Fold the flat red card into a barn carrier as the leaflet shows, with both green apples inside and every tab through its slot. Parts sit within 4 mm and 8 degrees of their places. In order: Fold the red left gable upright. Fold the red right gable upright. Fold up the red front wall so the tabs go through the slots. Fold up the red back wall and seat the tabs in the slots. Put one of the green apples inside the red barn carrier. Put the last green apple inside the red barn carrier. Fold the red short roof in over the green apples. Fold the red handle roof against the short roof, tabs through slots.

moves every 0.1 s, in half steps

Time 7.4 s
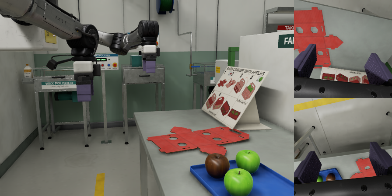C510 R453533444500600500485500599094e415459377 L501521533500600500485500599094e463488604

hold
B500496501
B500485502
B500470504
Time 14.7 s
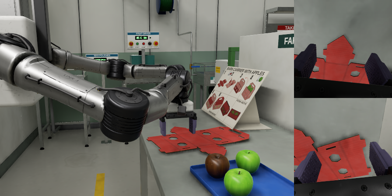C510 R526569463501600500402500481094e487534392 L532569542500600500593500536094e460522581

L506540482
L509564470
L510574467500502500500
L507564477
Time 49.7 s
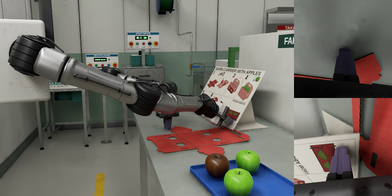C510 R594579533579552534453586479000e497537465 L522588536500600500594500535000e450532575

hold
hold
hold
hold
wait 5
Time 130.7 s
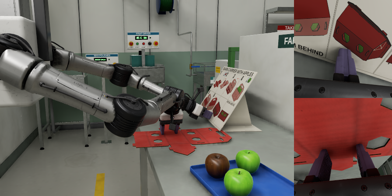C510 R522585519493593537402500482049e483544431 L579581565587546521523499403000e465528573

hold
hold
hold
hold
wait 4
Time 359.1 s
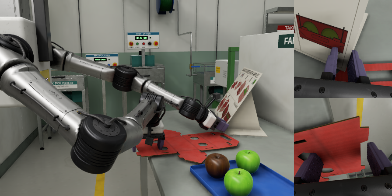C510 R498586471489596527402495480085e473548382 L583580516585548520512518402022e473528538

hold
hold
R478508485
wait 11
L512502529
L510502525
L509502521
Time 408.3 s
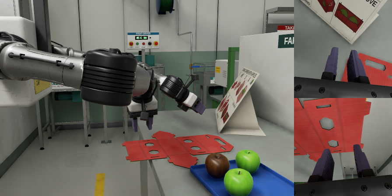C510 R495565466497596527404505473040e482511373 L557562518573560533539503408021e472513563

Re511430511
Re511432514 Le500502500
Re508434517
R506492501502494496500e504442512 L490496503494492502540
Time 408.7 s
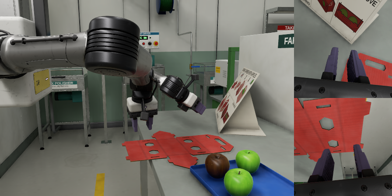C510 R495565466497596527404505472040e484497376 L557562518572560533540503408021e472514563

R514478502505484483500 L473490508485478507540
R521468501506478472500 L459490512477468510540
R523468500508476468500 L450496514473462514540
R524468501509476470500 L449502512471460515540
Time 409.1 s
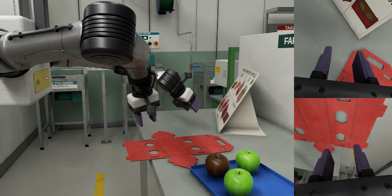C510 R498559466509594532411522460040e483491374 L549560520561570537557493418042e471514566

R524470501508476471500 L450506511471458515540
R527472502506478469500 L451510513471458515540
R528474506508478468500 L450510511471458515534
R529476508509476470500 L452510510471458515500
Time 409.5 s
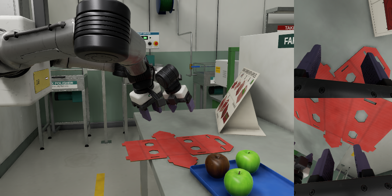C510 R504553467524589540426543448040e481490371 L539562522541584536580485442078e469518570

R532476508508476471500 L451510508471458515500
R534478511506476469500e495496494 L452510507471458515500e487518523
R536480513508478468500e497498500 L452510507471458515500
R538484516509478470500 L452508507471458515500
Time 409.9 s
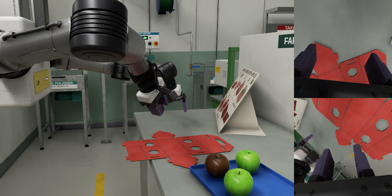C510 R512548470536578551451562439040e480489369 L527564524520595525596486478094e466522575

R539486517508476471500 L451508508471458515500
R540488519506476469500 L452508507471458515500
R542490521509476470500 L454508506471460515500
R546492523509478470500 L458508505474464513500
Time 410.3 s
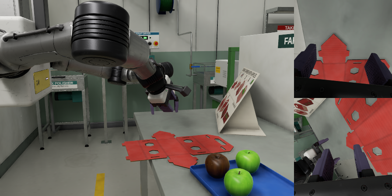C510 R521546474541566563478574437040e480491369 L517566525504600507599495510094e461528581

R546492523506478469500 L470506504480472510500
R547492524506476469500 L481504502488484507500
R547492524509476470500 L493500501494494502500
R546492523509478470500
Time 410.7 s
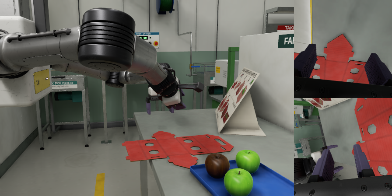C510 R531544479543553573506579440040e482494373 L513566526500600500598500521094e458531584

R544492524509478470500 L500500500
R546492523506476469500
R546492523506476469500
R546492523509476470500
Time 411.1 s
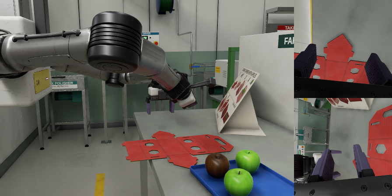C510 R541542485539539583534578448040e485495378 L513566526500600500598500520094e457531584

R543494522509478470500
R543494522508478471500
R541494523508476471500
R544492524508476468500
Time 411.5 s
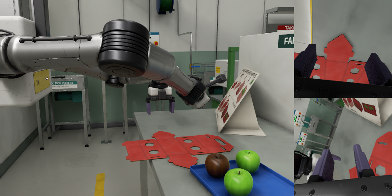C510 R549541489532527591556572459040e489498386 L513566526500600500598500520094e458531584

R543494522509478470500
R543494522508478471500
R543492522508478471500
R539494520507480474500
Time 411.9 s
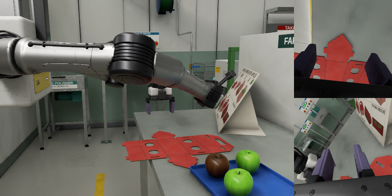C510 R558539494520516597576559474040e492503397 L513566526500600500598500520094e458531584

R528496516505484478500
R516498508503490488500
R507500502
hold
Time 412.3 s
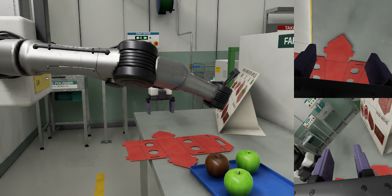C510 R562539496513511598584551483040e494507405 L513566526500600500598500520094e458531584

hold
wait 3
L503500500
hold
L501498502
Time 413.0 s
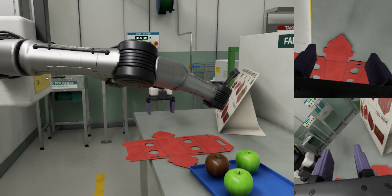C510 R562539496514511598584552482040e494507405 L514566526500600500598500520094e458531584

hold
hold
hold
R502500499
R502500496 B500500501
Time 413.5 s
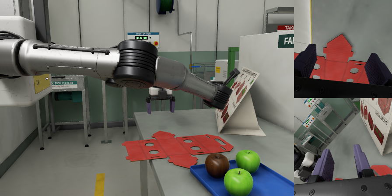C510 R562539496514511598584552482040e494507405 L514566526500600500598500520094e458531584

R501500494502502499500 B500500502
R501500492 B500500503
R501500492500502500500 B500500504
R501500489 B500500505
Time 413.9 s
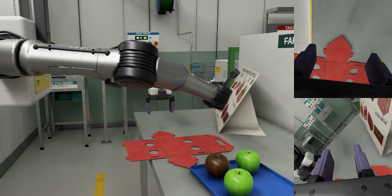C510 R562539496514511598584551482040e494507404 L513566527500600500598500521094e457531585

R500500487500502500500 B500500506
R500500484 B500500506
R502500483500502500500e496488488 B500500507
R504500479499504498500e498492484 B500500508
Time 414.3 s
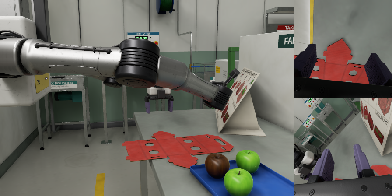C510 R562539496514511598584551482040e495506404 L512566529500600500597500523094e455531586

R504498479500504500500e495494481 B500500509
R501502476500504500500 B500500510
R502500473500504500500 B500500511
R502502473500504500500 B500500511
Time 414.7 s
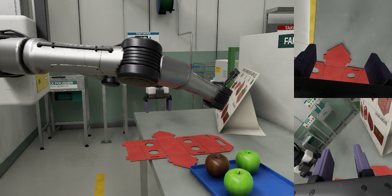C510 R562539496514511598584551482040e496505402 L511566533500600500597500526094e451531589

R503498472500504500500 B500500512
R502500468500506500500 B500500513
R502500468500506500500 B500500514
R503500465500506500500 B500500514
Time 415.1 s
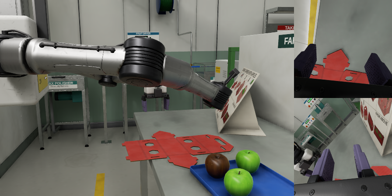C510 R562539496514511598584551482040e498505401 L508566538500600500596500529094e447531591

R504500463500504500500 B500500515
R505500461500506500500 B500500516
R505500461500506500500 B500500517
R503500459500506500500 B500500517
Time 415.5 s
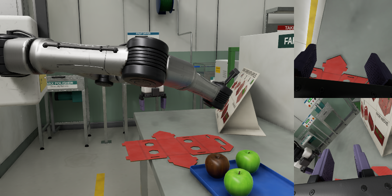C510 R562539497514511598584551483040e500505399 L505566545500600500594500535094e441531594

R504500456500506500500 B500500517
R504500453500508500500e489490463 B500500518
R504500453500508500500e487490461 B500500519
R504500453500508500500 B500500520
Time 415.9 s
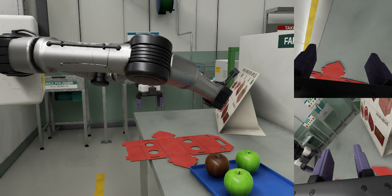C510 R562539497514511598584551482040e502504398 L501566551500600500592500540094e435531597

R504502451500508500500 B500500520
R504496451500508500500 B500500521
R506500449500508500500 B500500521
R505500448500508500500 B500500522
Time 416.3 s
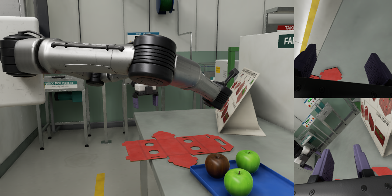C510 R562539497514511598584551482040e504504396 L496566558500600500589500545094e427531600

R505500445500508500500 B500500522
R505500445500508500500 B500500523
R505500445500508500500 B500500523
R505500445500508500500e481492456 B500500523
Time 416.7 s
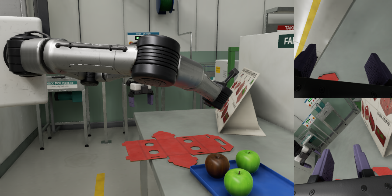C510 R562539498513511599584551483040e506504395 L491566565500600500586500551094e419531603

R505500442500510500500e481490456 B500500524
R505500442500510500500e481496454 B500500524
R506502439500508500500 B500500524
R506500439500508500500 B500500524
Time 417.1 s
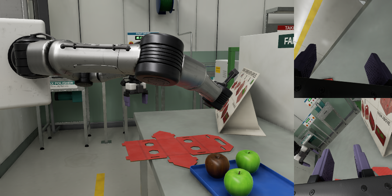C510 R562539498513511599584551483040e508504394 L483566574500600500582500557094e410532605

R506496439500510500500 B500500525
R507500441500510500500 B500500526
R506500439500510500500 B500500526
R507500438500510500500 B500500525
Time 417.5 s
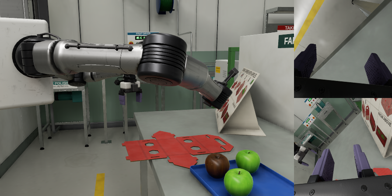C510 R562539499513511599584551483040e509504393 L477566580500600500578500563094e400532607

R506500437500510500500 B500500525
R506500437500510500500e474496454 B500500526
R505502438500510500500e475492456 B500500526
R507502438500510500500 B500500526
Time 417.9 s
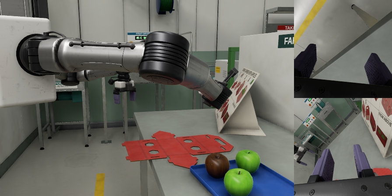C510 R562539499513511599585551483040e510503393 L467566588501600500572500569094e390531608

R507500438500510500500 B500500526
R506498437500510500500 B500500526
R507500438500510500500 B500500525
R507500438500508500500 B500500525
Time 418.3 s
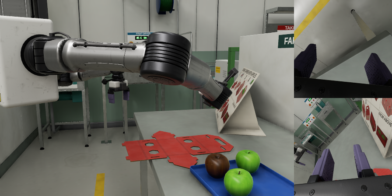C510 R562539500512511599585551484040e511503393 L459566594500600500567500574094e380531608

R506500439500508500500 B500500526
R506500439500510500500 B500500526
R506500439500510500500 B500500525
R507500438500510500500 B500500525
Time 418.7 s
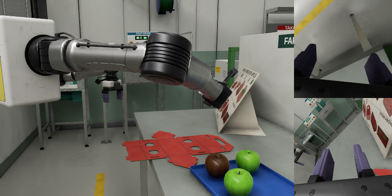C510 R562539500512511599585551484040e511503393 L449566599500600500561500579094e370531607

R507500438500510500500 B500500525
R505500442500510500500 B500500525
R505500442500508500500 B500500524
R505500442500508500500 B500500524
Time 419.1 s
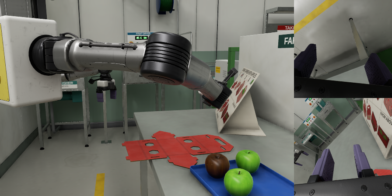C510 R562539501511511599585551484040e511503394 L440566604500600500555500584094e360531606

R507500444500510500500e469506464 B500500523
R507500444500510500500e470506462 B500500523
R507500444500508500500e467506462 L500500500 B500500523
R506500447500508500500e469504464 B500500523
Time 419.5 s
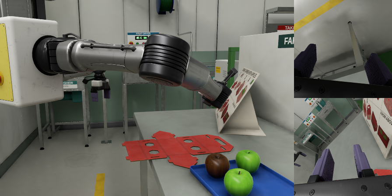C510 R562539501511512599585551484040e510504394 L432566607500600500550500587094e351531604

R508498448500508500500e470502465 B500500522
R506500447500508500500e471498467 B500500522
R505500448500508500500e472498468 B500500521
R504500451500508500500e474496470 B500500520
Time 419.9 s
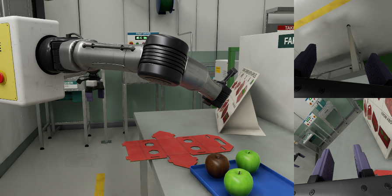C510 R562539501511511599585551485040e510504395 L424566610500600500544500590094e343531602

R506500452500508500500 B500500520
R507498454500508500500 B500500520
R507500457500506500500 B500500519
R505502455500506500500 B500500518
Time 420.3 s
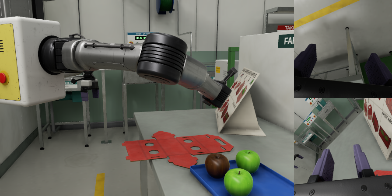C510 R562539502511511599585551485040e509503397 L415566613500600500538500593094e336531599

R505500458500508500500 B500500517
R505500461500506500500 B500500517
R505500461500506500500 B500500517
R506500462500506500500 B500500516
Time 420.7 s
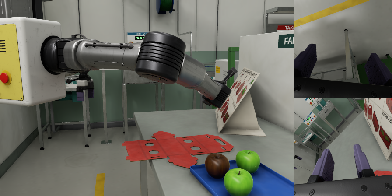C510 R562539502511512599585551485040e508503398 L408566614500600500533500594094e329531597

R506500465500506500500 B500500515
R506500465500506500500 B500500514
R502500468500506500500 B500500513
R504500469 B500500512
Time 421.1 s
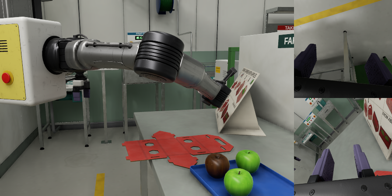C510 R561539502511511599585551485040e508502399 L403566615500600500530500595094e324531594

R505500471500504500500 B500500512
R505498473500504500500 B500500511
R503500478500504500500 B500500511
R503500478500504500500 B500500510
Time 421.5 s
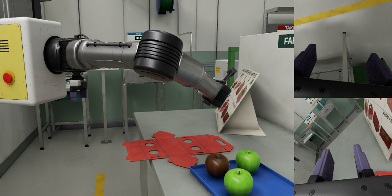C510 R561539503510512599585551485040e507502400 L397566616500600500526500597094e320531592

R504500479 B500500509
R504500482500504500500 B500500507
R503500485 B500500507
R500500484 B500500506
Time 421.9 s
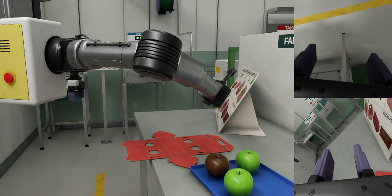C510 R561539503510512599585551485040e507501401 L394566616500600500524500597094e318531591

R502500486500502500500 B500500505
R501500489 B500500504
R501500492 B500500504
R501500494 B500500503
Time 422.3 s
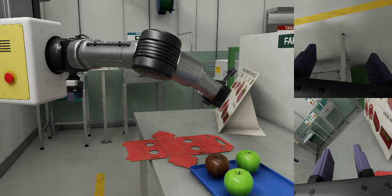C510 R561539503510512599585551486040e506501401 L393566616500600500523500597094e316531590

R502500496500502500500 B500500502
hold
hold
hold
R508510501500500500496
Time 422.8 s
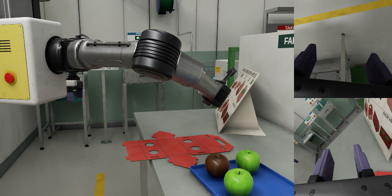C510 R562539503510512599585551485040e506501401 L392566616500600500523500597094e316531590

R518522501
R530536502500502500500
R538548503
R545556503499502498500
